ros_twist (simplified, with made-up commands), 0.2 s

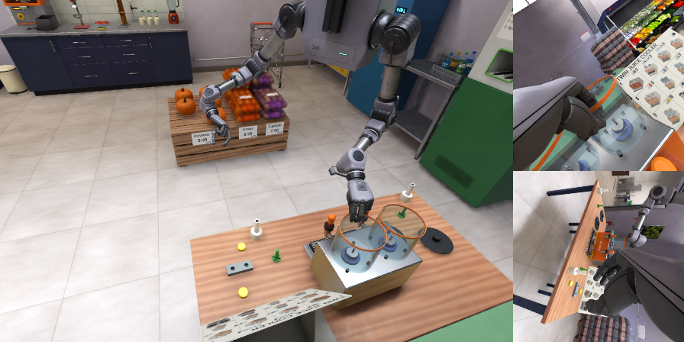R 399 -341 311, 67 38 -64, -50 87 0, 36, tips 15 21 125, 23 72 125, 5 72 126, -11 40 66, -27 38 59. L 392 378 323, 31 27 -91, -68 -61 -41, 0, tips 15 -40 123, 21 -53 124, 5 -52 125, -12 -43 56, -28 -40 50. Base. Camera 1088 511 1038, -58 -50 -64, -67 74 3

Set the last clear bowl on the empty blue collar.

right_twist: {linear: {x: 0.000, y: 0.000, z: 0.000}, angular: {x: 0.00, y: 0.00, z: 0.00}}
right_gripper: {position: 0.036}
right_thumb: {thumb_x: 0.000, thumb_y: 0.000, thumb_z: 0.000}
right_index: {index_x: 0.000, index_y: 0.000, index_z: 0.000}
right_middle: {middle_x: 0.000, middle_y: 0.000, middle_z: 0.000}
right_ring: {ring_x: 0.000, ring_y: 0.000, ring_z: 0.000}
right_little: {little_x: 0.000, little_y: 0.000, little_z: 0.000}
left_twist: {linear: {x: -0.001, y: -0.001, z: -0.022}, angular: {x: 0.00, y: 0.00, z: 0.00}}
left_gripper: {position: 0.000}
left_thumb: {thumb_x: 0.000, thumb_y: 0.000, thumb_z: 0.000}
left_index: {index_x: 0.000, index_y: 0.000, index_z: 0.000}
left_middle: {middle_x: 0.000, middle_y: 0.000, middle_z: 0.000}
left_ring: {ring_x: 0.000, ring_y: 0.000, ring_z: 0.000}
left_little: {little_x: 0.000, little_y: 0.000, little_z: 0.000}
cmd_vel: {linear: {x: 0.000, y: 0.000}, angular: {z: 0.00}}
